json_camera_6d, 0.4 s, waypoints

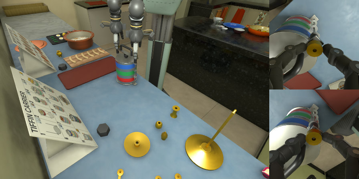R -110 -282 875, -2 75 66, 5 -66 75, 24, tips 0 -22 145, 23 102 129, 0 20 147, -23 101 130. L 5 -201 789, -2 75 66, -4 66 -75, 25, tips 0 23 145, 23 -101 131, 0 -19 147, -23 -101 131. Base. Camera 1456, 2 -75 -67
{"right": {"position": [-0.110, -0.282, 0.875], "rotation": [-0.999, -0.047, 0.021, 0.047, -0.661, 0.749], "gripper": 0.024, "thumb": [0.000, -0.022, 0.145], "index": [0.023, 0.102, 0.129], "middle": [0.000, 0.020, 0.147], "ring": [-0.023, 0.101, 0.130]}, "left": {"position": [0.005, -0.201, 0.789], "rotation": [0.999, 0.037, -0.015, -0.036, 0.662, -0.748], "gripper": 0.025, "thumb": [0.000, 0.023, 0.145], "index": [0.023, -0.101, 0.131], "middle": [0.000, -0.019, 0.147], "ring": [-0.023, -0.101, 0.131]}, "base": [0.000, 0.000, 0.000]}

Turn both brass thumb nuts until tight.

{"right": {"position": [-0.110, -0.282, 0.875], "rotation": [-0.674, -0.502, 0.542, 0.738, -0.436, 0.515], "gripper": 0.007, "thumb": [0.000, -0.012, 0.142], "index": [0.023, 0.094, 0.137], "middle": [0.000, 0.005, 0.142], "ring": [-0.023, 0.091, 0.138]}, "left": {"position": [0.005, -0.201, 0.788], "rotation": [0.653, 0.515, -0.555, -0.757, 0.424, -0.496], "gripper": 0.007, "thumb": [0.000, 0.013, 0.141], "index": [0.023, -0.092, 0.138], "middle": [0.000, -0.005, 0.141], "ring": [-0.023, -0.093, 0.138]}, "base": [0.000, 0.000, 0.000]}
